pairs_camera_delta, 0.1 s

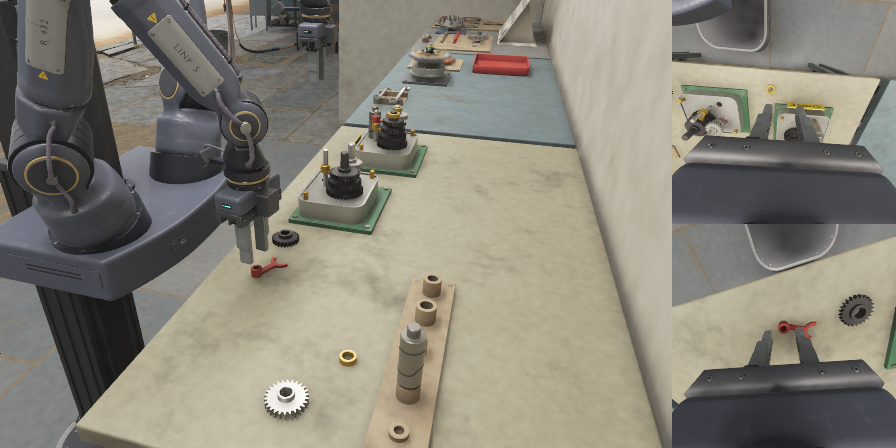R -134 42 860, 0 87 49, 45 -44 77, 33. L -43 -342 1211, 0 87 49, 29 -47 83, 33. Base. Camera 1358, 0 -87 -49

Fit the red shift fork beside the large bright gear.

R: position x=+0 y=+5 z=+2 rotation rx=-0.2 ry=-0.1 rz=+0.0 | L: position x=+0 y=+0 z=+0 | base forward=+0 left=+0 turn_left=+0.0
